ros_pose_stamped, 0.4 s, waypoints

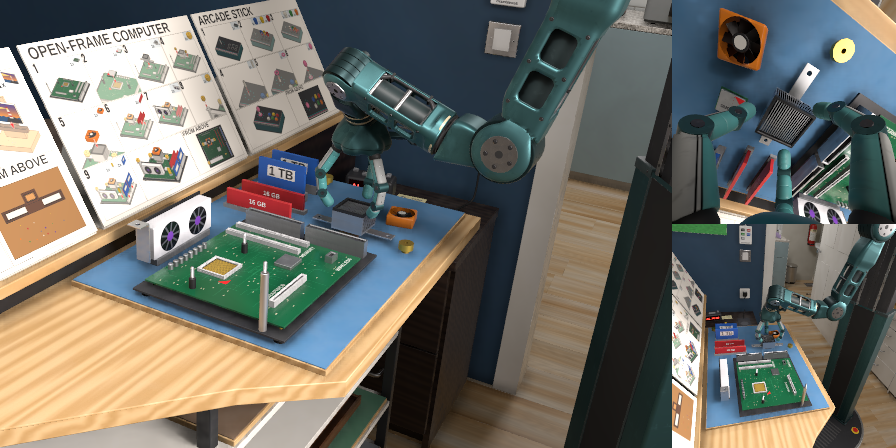R 348 -238 72, 0 0 -100, 50 87 0, 76, tips 0 -46 152, 40 23 152, -40 23 153. Base. Camera 478 946 563, -8 -91 -41, -100 5 7
pose: {position: {x: 0.3482, y: -0.2381, z: 0.0723}, orientation: {x: 0.259, y: 0.966, z: 0.000, w: 0.001}}
gripper: {position: 0.0762}
thumb: {thumb_x: 0.0000, thumb_y: -0.0461, thumb_z: 0.1523}
index: {index_x: 0.0404, index_y: 0.0233, index_z: 0.1524}
middle: {middle_x: -0.0402, middle_y: 0.0232, middle_z: 0.1526}
base: {forward: 0.0000, left: 0.0000, turn_left: 0.000}

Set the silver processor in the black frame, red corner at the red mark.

pose: {position: {x: 0.3168, y: -0.2561, z: 0.0848}, orientation: {x: 0.226, y: 0.973, z: -0.022, w: 0.030}}
gripper: {position: 0.0687}
thumb: {thumb_x: 0.0000, thumb_y: -0.0424, thumb_z: 0.1522}
index: {index_x: 0.0355, index_y: 0.0208, index_z: 0.1523}
middle: {middle_x: -0.0352, middle_y: 0.0206, middle_z: 0.1524}
